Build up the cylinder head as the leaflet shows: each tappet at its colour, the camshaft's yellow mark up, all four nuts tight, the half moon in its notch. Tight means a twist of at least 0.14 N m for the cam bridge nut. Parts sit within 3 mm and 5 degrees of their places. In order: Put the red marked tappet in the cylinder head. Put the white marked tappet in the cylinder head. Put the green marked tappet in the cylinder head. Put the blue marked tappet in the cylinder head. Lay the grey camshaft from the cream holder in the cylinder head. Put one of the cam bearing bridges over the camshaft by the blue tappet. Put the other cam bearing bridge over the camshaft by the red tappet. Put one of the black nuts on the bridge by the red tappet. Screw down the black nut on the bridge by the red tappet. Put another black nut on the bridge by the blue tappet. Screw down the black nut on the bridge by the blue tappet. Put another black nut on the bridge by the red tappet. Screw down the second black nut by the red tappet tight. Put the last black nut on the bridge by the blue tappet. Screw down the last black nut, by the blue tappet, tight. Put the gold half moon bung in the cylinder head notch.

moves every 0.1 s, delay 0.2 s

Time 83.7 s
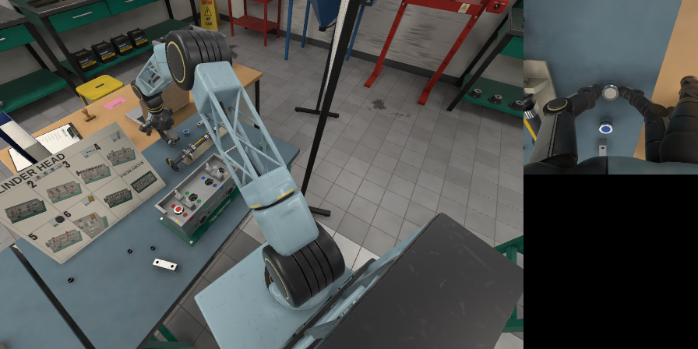C553 R394691447500600500419500558025t500474676i530615665m500522678r470614666e468563379

R526467479i500492505r500495503
R533466472i500492505r500498501
R536466469i500492505r500499501
R536468469499500499500i500493504r500497502
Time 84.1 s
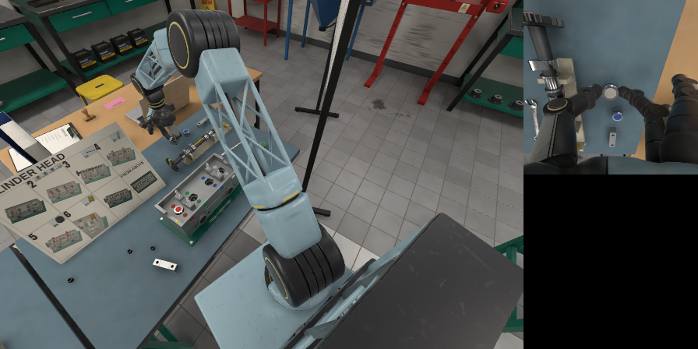C553 R403678440499600501419499558025t500474676i530605671m500522678r470606671e477548371

R537468469e531463472
R538469469r500499500e532465471
R539471468499499499500
R540476466i500499500r500499500
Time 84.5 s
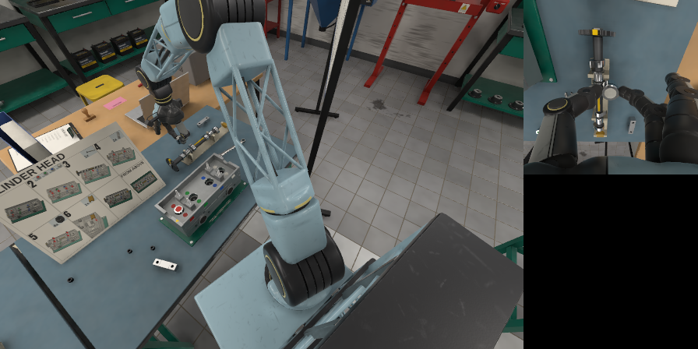C553 R418664427499600501419499558025t500474676i530599675m500522678r470604673e489531359

R541480465r500496502
R543485465
R544489464i500497501r500495502
R544493463
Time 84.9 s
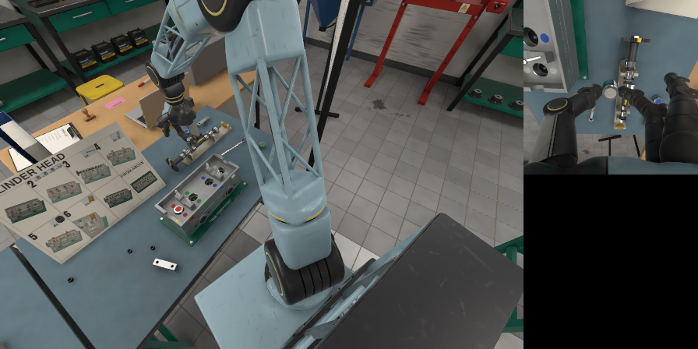C553 R435656413499600501418499557025t500474676i530597675m500522678r470601674e501519343

R544495463r500496502
R543503465r500496502
R540515468
R529525476
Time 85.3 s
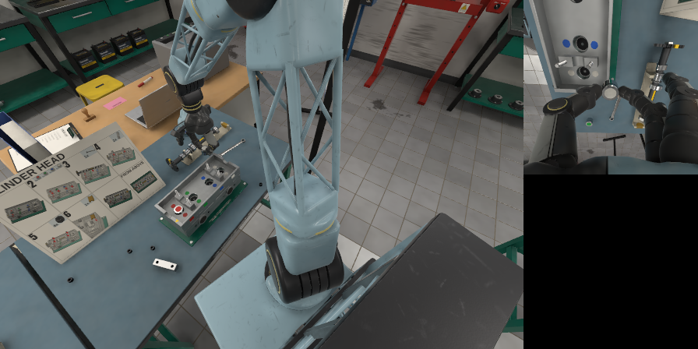C553 R453654398499600501418499557025t500474676i530595676m500522678r470596676e510511327

R515529488
R504524497
R501513500
hold
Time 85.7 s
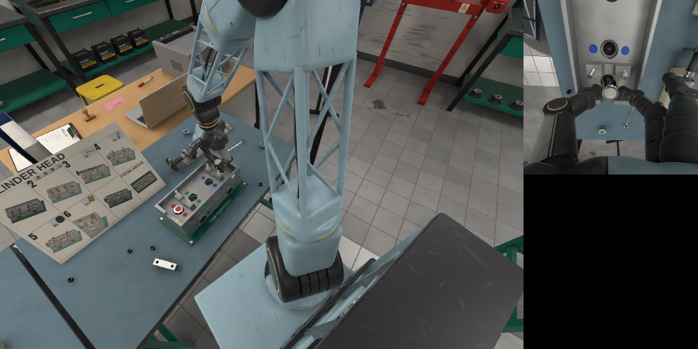C553 R461665391500600500418500557025t500474676i530595676m500522678r470595677e511511328

hold
hold
hold
R500501499
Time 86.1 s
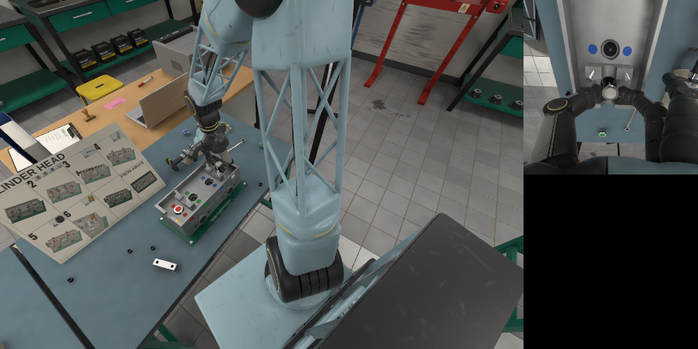C553 R461666391500600500418500557025t500474676i530595676m500522678r470595677e510511328

R501502499
R502504499501500501500
R503504499
R502504499500500501500
R501504499
